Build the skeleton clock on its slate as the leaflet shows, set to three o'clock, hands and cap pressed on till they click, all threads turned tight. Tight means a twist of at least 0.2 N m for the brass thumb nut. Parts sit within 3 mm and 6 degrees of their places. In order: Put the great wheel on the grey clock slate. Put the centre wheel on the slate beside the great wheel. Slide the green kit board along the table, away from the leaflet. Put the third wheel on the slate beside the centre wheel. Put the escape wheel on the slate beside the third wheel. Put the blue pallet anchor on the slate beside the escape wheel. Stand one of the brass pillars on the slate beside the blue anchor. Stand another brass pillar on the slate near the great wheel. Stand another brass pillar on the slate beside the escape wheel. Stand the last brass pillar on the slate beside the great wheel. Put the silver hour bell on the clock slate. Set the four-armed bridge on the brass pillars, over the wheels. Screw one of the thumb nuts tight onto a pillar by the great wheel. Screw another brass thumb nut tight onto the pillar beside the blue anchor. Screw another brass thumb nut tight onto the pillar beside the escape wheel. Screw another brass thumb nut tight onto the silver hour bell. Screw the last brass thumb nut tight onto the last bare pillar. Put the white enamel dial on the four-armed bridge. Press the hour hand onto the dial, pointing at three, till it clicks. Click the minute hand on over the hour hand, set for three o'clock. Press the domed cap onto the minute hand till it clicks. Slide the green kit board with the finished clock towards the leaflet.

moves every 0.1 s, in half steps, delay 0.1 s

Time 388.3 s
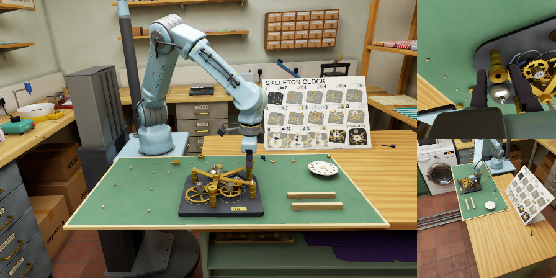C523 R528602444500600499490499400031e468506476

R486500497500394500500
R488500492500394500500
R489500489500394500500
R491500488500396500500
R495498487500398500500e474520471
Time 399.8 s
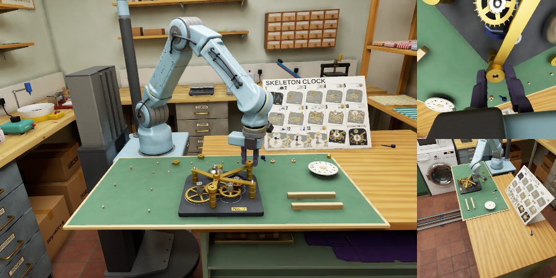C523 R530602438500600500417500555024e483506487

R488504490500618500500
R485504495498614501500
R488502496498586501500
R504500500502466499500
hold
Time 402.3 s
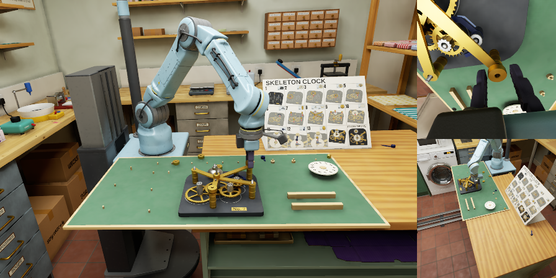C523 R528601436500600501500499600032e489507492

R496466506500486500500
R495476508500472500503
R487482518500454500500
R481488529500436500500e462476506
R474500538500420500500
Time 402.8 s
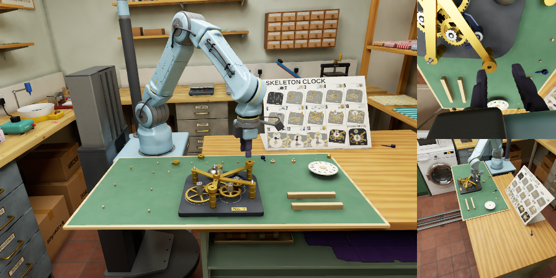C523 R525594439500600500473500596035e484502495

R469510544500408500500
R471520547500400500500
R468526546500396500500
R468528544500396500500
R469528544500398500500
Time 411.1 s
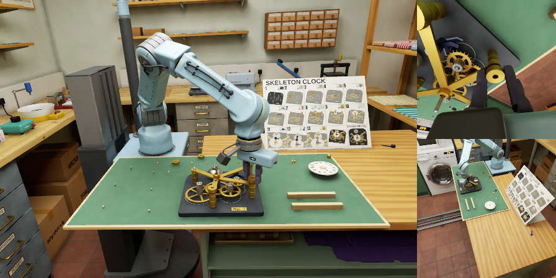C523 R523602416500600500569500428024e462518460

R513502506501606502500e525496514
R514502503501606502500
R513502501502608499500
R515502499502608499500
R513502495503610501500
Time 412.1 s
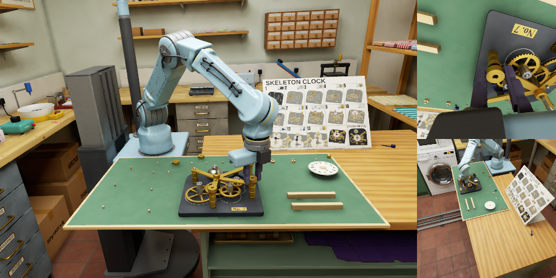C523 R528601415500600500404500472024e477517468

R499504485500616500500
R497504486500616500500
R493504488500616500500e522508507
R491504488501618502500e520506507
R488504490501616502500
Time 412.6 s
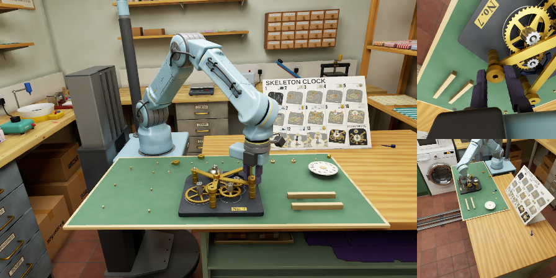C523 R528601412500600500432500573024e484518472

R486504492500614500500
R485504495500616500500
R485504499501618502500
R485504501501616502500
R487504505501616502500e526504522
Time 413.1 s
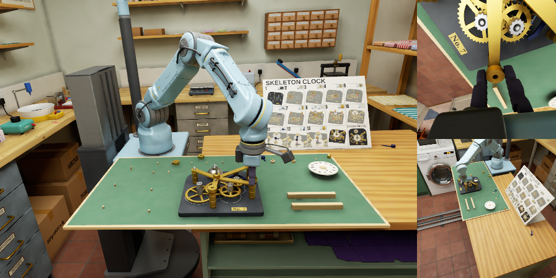C523 R525601411501600500533500594024e491518478

R488504507499614503500e526506522
R490504508501614502500
R494504507501586502500
R494504502499538503500
R496504500501510502500
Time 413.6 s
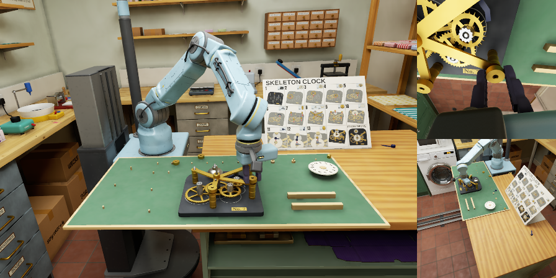C523 R523601413501600500597499523024e498519484

hold
R497504497501500502510
R495504498499496503508
R497502499501490502500
R499500498500468500500e504504499
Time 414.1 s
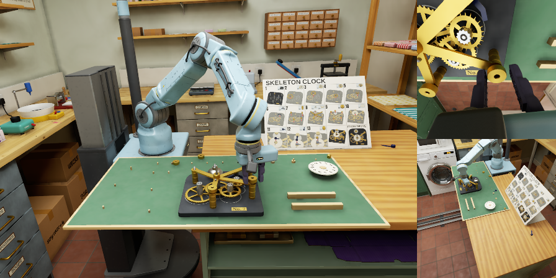C523 R522602413500600500598500519033e498520484

R501500491500438500500
R502502489500420500500
R504500488500408500500
R508500488502394499500
R514500491502386499500
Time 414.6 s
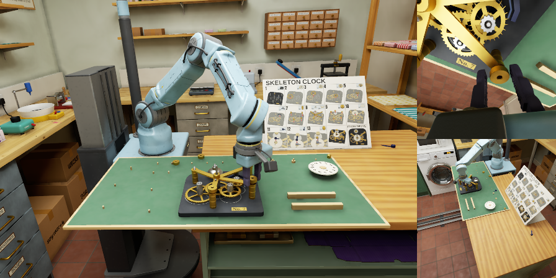C523 R522602411500600500571500570032e495520481

R514500492500384500500
R516500498500382500500
R518500502502382499500
R517500504502384499500
R515500507499384498500e474494482
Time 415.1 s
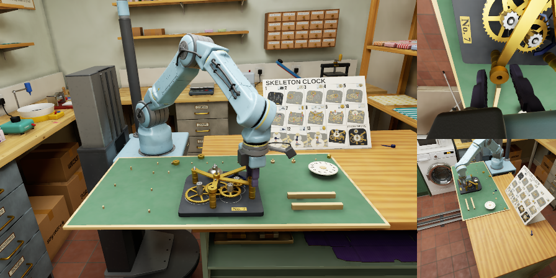C523 R527602410500600500470500595032e489520475

R512500510499386498500e472492483
R509500514500386500500e474494487
R506500517500386500500
R502498516500386500500
R500498517502384499500
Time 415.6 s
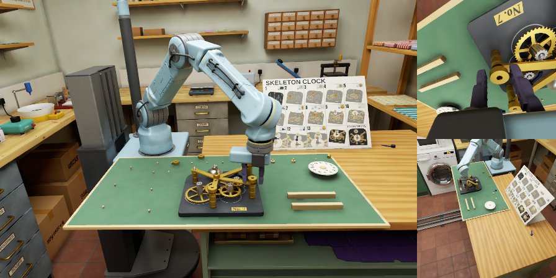C523 R530602413500600500401500517032e482518471

R498500518502382499500
R492502514500384500500
R490500512499386498500
R487500511500386500500
R486498508500388500500e463498482
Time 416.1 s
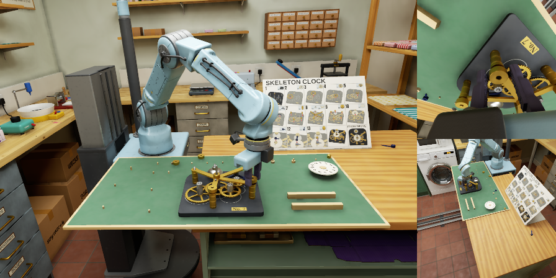C523 R528602417500600500440500420032e474516468

R486500503500390500500
R485500499499394498500
R485500499501394497500
R485500495502396499500
R488502492500394500500
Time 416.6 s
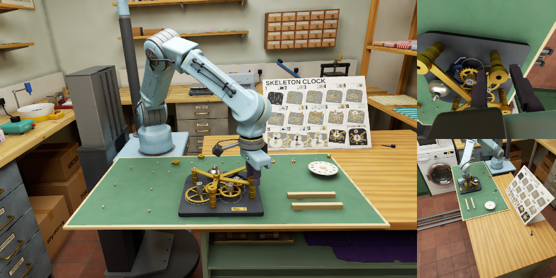C523 R524602418500600500537500407032e465516463

R492500490500396500500
R491498488500398500500
R494500485499400498500e471522475
R497502486499398498500e458540458
R501500487500398500500e452556447
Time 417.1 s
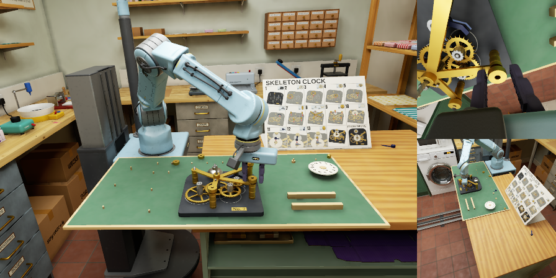C523 R522602415500600500598500479032e459520457

R507498489500400500500e458566445
R509498490500416500488e471558457
R506500493500452500500e488532479
R504502499500480500500
R503502501500494500500
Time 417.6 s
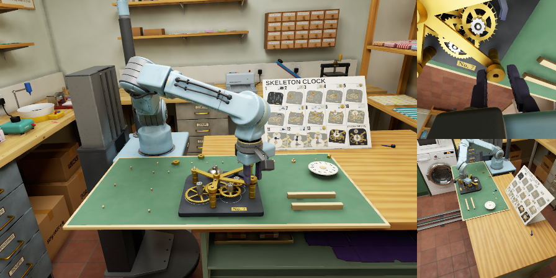C523 R522602412500600500584500554025e450533446

hold
R501502502500500500491
hold
hold
hold
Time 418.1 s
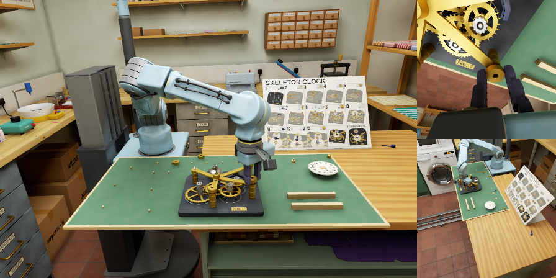C523 R523602412500600500582500557024e450534446

R498502505502544499500e516470520
R495504510502586499500e533440543
R497504514501600502500e547434555
R499502513501602502500e544450548
R501502515501600502500
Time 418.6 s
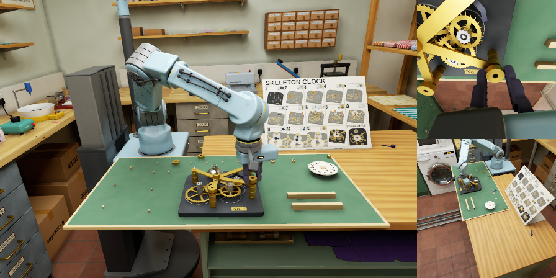C523 R522602413501600500599500510024e456524454

R503502514501600502500
R505504513501602502500
R509504512501606502500
R511504511503604501500
R512504508503606501500e525494514
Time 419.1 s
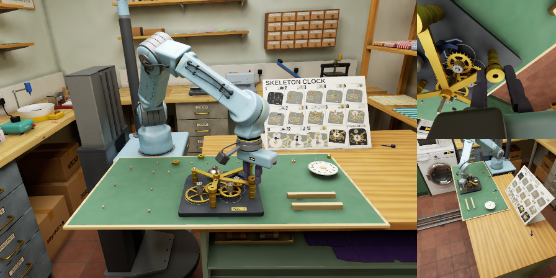C523 R523602416500600499566499425024e463518461

R514504508503608501500e526496513
R514504503503608501500e531498514
R515504501503608501500e533500513
R515504499501608502500e531502514
R515504494500612500500
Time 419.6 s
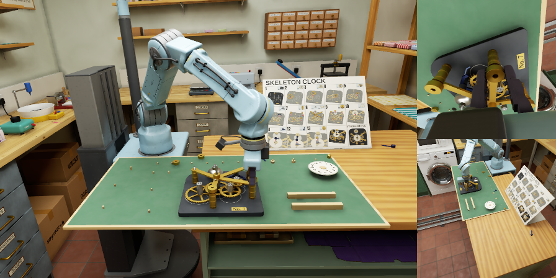C523 R526602417500600500472500404024e470516465

R514504491502612499500
R511504489500614500500
R508504486500614500500
R505504485500616500500
R503504484500618500500
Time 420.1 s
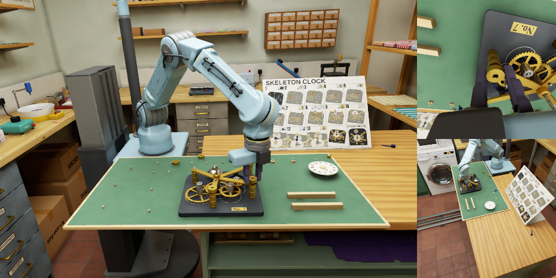C523 R528602415500600500403500477024e478517469

R498504484500620500500e522508509
R494504485498620501500e521506509
R492504486498618501500
R489506487498620501500
R488506490498618501500
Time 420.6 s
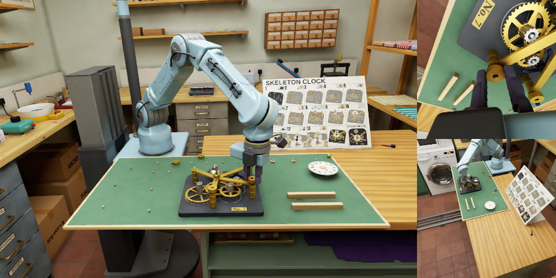C523 R528602411500600500437500577024e485518473

R485506493499620503500
R484506497499620503500
R483506500498622501500e522500519
R484506504498620501500
R485506506499622503500
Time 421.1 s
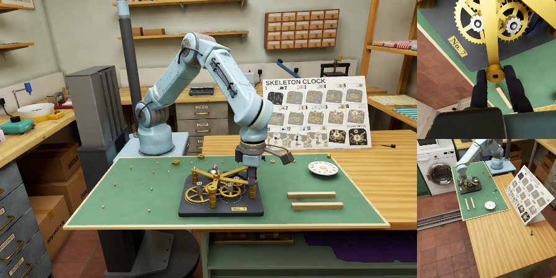C523 R524602411500600500541500591024e492519478

R488506509499618503500
R491506510499608503500
R494504507501566502500
hold
hold
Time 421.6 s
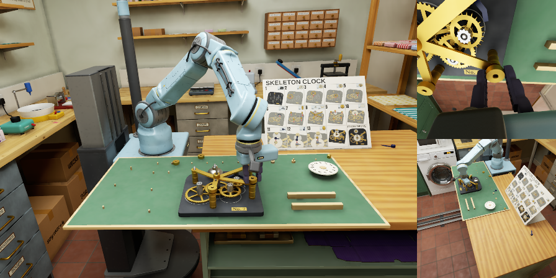C523 R523602413501600500598499520024e499520485

R496504500499500503510
R495504498501496502507
R497504497500482500500
R499500492500444500500
R502498489500404500500e468492472
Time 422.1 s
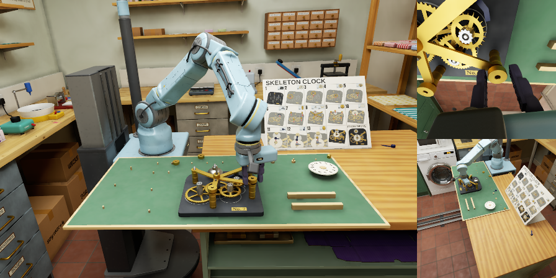C523 R522602413500600500597500524031e499520484

R505498485500386500500e462492467
R510500486499386498500
R515502490502386499500
R517500494502382499500
R516500498500384500500
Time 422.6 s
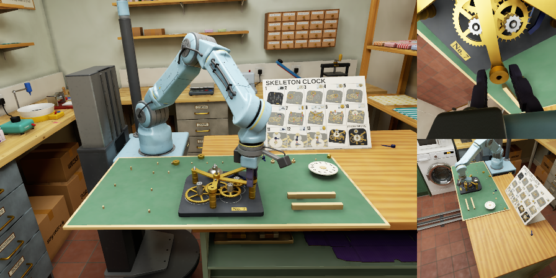C523 R524602410500600500531500595031e491519477

R516500503499384498500
R515500507500386500500
R514500508500384500500
R513500512502386499500e474498482
R509500514502386499500e470496483
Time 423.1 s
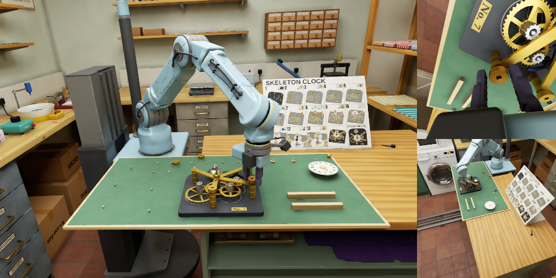C523 R528602411500600500429500571031e485519472

R506498515500386500500e474494487
R505500518500384500500
R498500518499382498500
R495500515499384498500
R492498514500388500500
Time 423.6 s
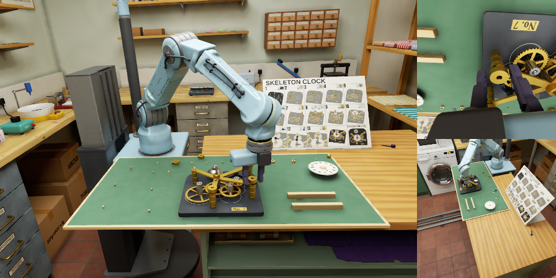C523 R529602415500600500405500469031e478517468

R490500512500388500500
R486500509500392500500
R486500508500388500500
R487500505502392499500e464504479
R485500501502394499500e464506479
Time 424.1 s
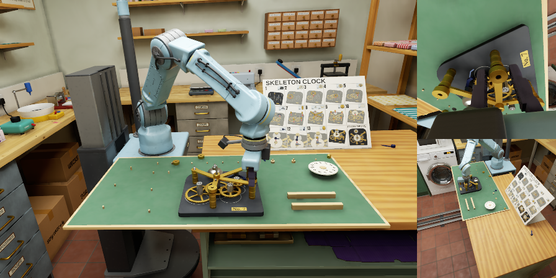C523 R526602418500600500481500402031e470516465

R483500496500394500500e467508480
R487500494499396498500
R488500492499396498500
R490500491500398500500
R494500489500400500500
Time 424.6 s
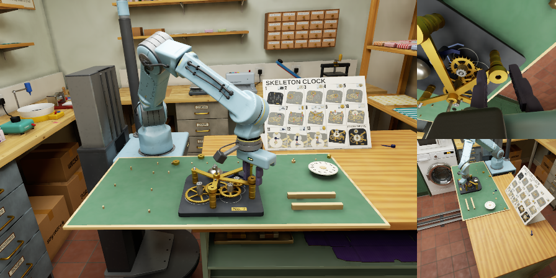C523 R522602417500600500572500431031e461518460

R497500486500400500500e476522475
R499500485500400500500e463540458
R501502487502400499500e454560447
R506500487502400499500e459570447
R507498489499420498489e472556461
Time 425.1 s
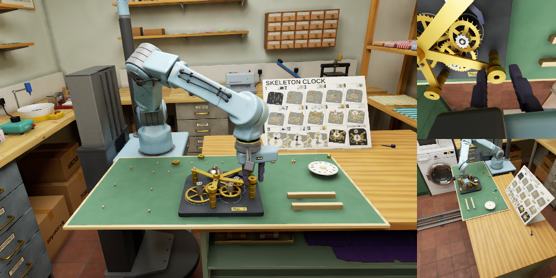C523 R522602413500600500598500520031e453527451

R505500496499454498500e488528481
R504500499500480500500
R503500501
hold
R501500502500502500491
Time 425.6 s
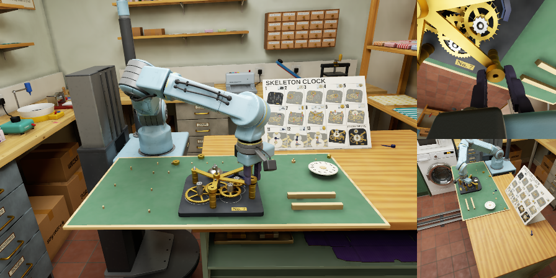C523 R523602412500600500582500557025e449535445

hold
hold
hold
R498502505500542500500e514470520
R495502510501586502500e533440543
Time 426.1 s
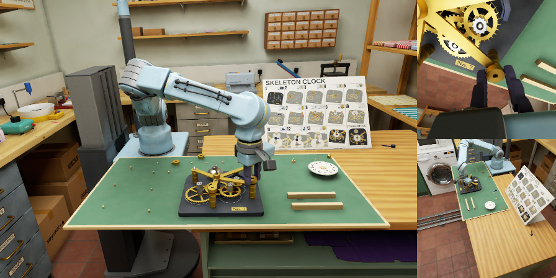C523 R523602412500600500582500557024e449534445

R497504514501602502500e547432555
R499504515501604502500e554440557
R501502515501604502500e542458544
R503502514501606502500e530476529
R507504512501604502500e525484521
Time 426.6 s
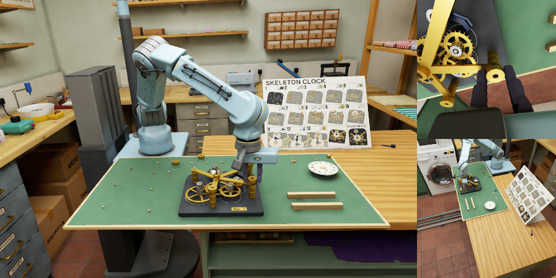C523 R522602414501600500596499471024e460520458

R509504512501604502500e527488520
R511504511501604502500e529490519
R512504508503604501500
R513504506503606501500
R514504503503606501500
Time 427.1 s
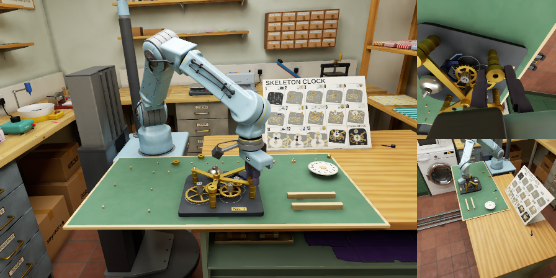C523 R524602417501600499529499404024e466516463

R515504501503606501500
R514504497503610501500
R515504494501612502500
R512504491500614500500e530506510
R511504489500612500500e526508507
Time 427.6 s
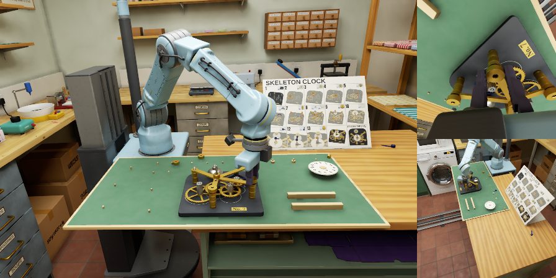C523 R527602416500600500434500425024e475516468

R508504486500614500500e529508508
R505504485500618500500e530508510
R503504484500616500500
R498506484501620502500
R494506485499620503500
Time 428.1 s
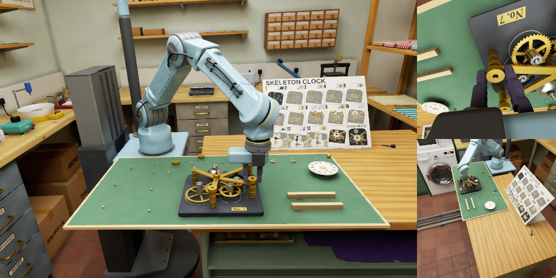C523 R529602413500600500403500523024e482517471

R491504486498620501500
R489504489498618501500
R486504490498620501500e522506513
R485504493498618501500e520504514
R484504497499620503500
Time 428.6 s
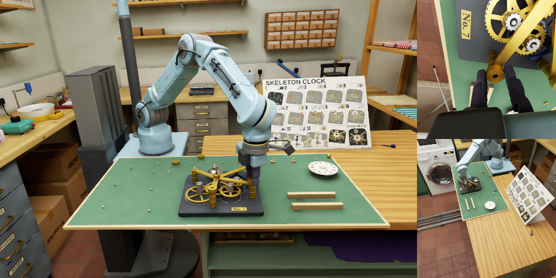C523 R526602411500600500478500598024e489519476

R483504500499622503500
R484504504499620503500
R485504506499620503500
R488506509499620503500
R491504510499604503500e528508524
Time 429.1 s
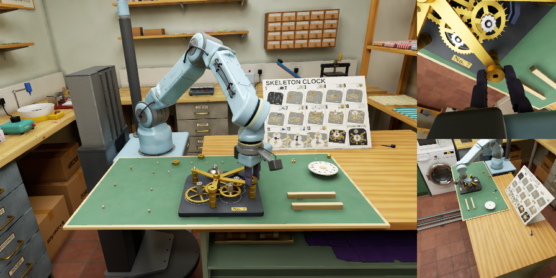C523 R523602412501600500578499562024e497520482

R493504505499558503500
R496504501499520503500
R496504500
hold
R496504500501500502510
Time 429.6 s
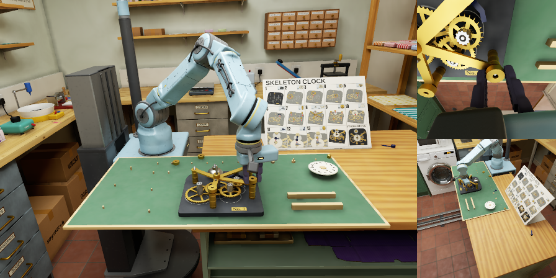C523 R523602413501600500598499519024e501521486

R495504498501494502507
R497504497500476500500
R501500491500434500500
R501500487500400500500
R505500485500386500500
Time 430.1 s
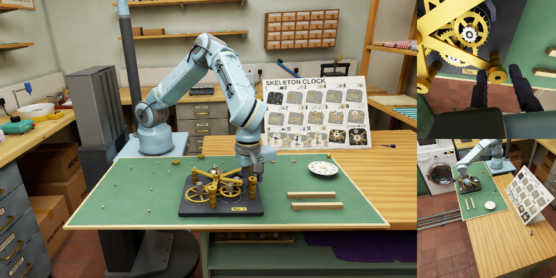C523 R522603413500600500591500541031e499521484

R510500488500384500500
R516498492500382500500
R517500494499384498500
R517500500501384497500
R516500503502384499500e472498476
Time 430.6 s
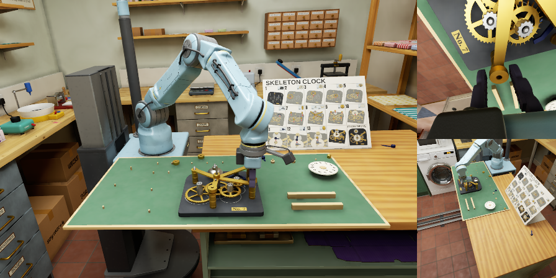C523 R525603410500600500505500600031e492520477

R515500507500384500500e473498480
R514500508500384500500e477498483
R513500512500386500500
R509500514500386500500
R505500518500382500500
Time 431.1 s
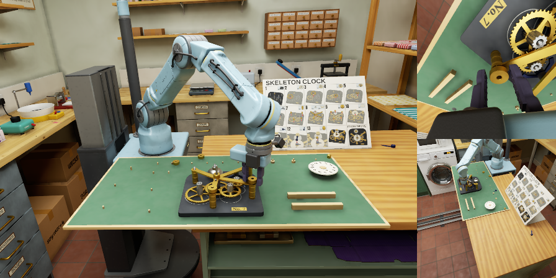C523 R529602411500600500414500550031e485519472

R502500516500386500500
R497500516502386499500
R493500515502386499500
R490500514499384498500e462492484
R490500512499386498500
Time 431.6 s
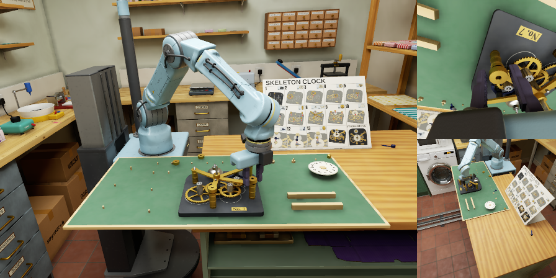C523 R529603416500600500416500445031e478517469

R488498509500388500500
R488500507500390500500
R485500501500392500500
R482500498500394500500
R486500497502396499500
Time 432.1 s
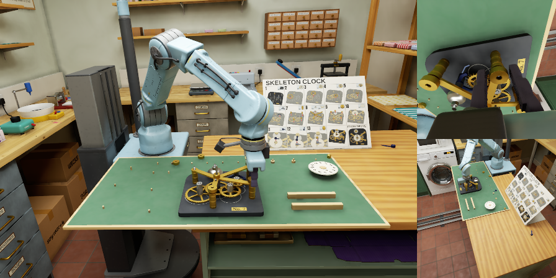C523 R525603418500600500507500400031e469516465

R487500494502396499500e466512477
R488500492499396498500
R489500489499396498500
R494500489500400500500
R497500486500400500500
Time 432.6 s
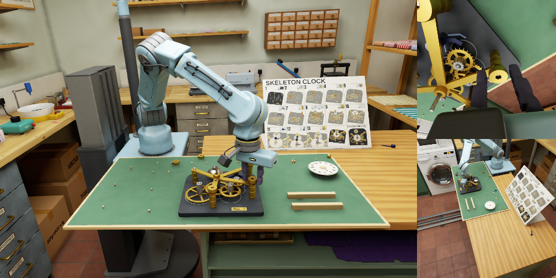C523 R522602416500600500587500451031e461518459

R499500485500400500500e469534465
R506500487502396499500e454556447
R508500486502400499489e456566446
R505498492499432498500e475544467
R506500498499466498500e491520486
